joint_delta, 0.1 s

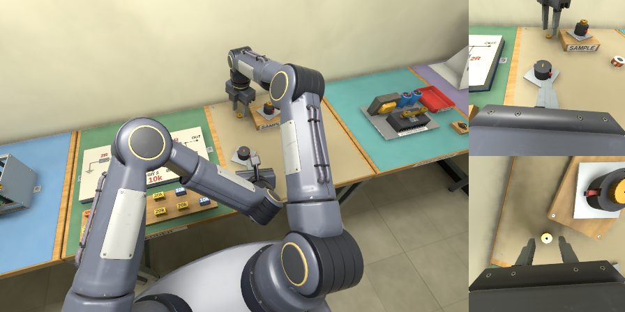R joints 8 64 3 45 -24 71 -113, 657 -290 37, 0 0 -100, -92 -40 0, 44. L joints -35 81 36 102 49 -82 130, 401 -224 46, 83 -22 -51, -26 -97 0, 0. Torso joints 539. Camera 41 -28 691, 53 -20 -82, -36 -93 0

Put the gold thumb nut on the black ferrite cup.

R506516498504497476501500 L500500500500501500500500
